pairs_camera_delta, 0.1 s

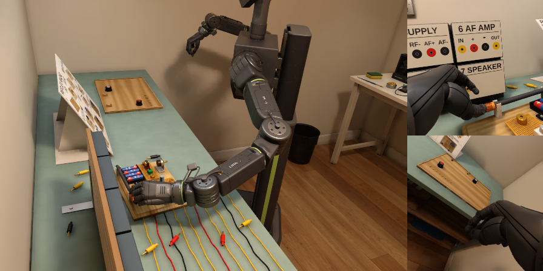R -57 -438 1814, -7 87 48, -97 6 -25, 0, tips 13 44 102, 22 43 104, 4 43 101, -9 35 49, -18 34 44. L -185 162 943, -70 31 64, 72 28 64, 12, tips 13 -22 105, 13 -57 106, 6 -36 62, -8 -34 54, -18 -33 48. Base. Camera 679, 8 -87 -48

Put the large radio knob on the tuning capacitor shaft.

R: position x=+0 y=+0 z=+0 rotation rx=-0.1 ry=+0.0 rz=+0.0 thumb thumb_x=-3 thumb_y=-10 thumb_z=+3 index index_x=+0 index_y=+1 index_z=+0 middle middle_x=+0 middle_y=+4 middle_z=+2 ring ring_x=+0 ring_y=-1 ring_z=+1 little little_x=+0 little_y=+0 little_z=+1 | L: position x=+5 y=-30 z=-18 rotation rx=+0.0 ry=+0.0 rz=+0.1 grip=+1 thumb thumb_x=+0 thumb_y=+0 thumb_z=+0 index index_x=+0 index_y=+0 index_z=+0 middle middle_x=+0 middle_y=+0 middle_z=+1 ring ring_x=+0 ring_y=+1 ring_z=+1 little little_x=+1 little_y=+0 little_z=+2 | base forward=+0 left=+0 turn_left=+0.0
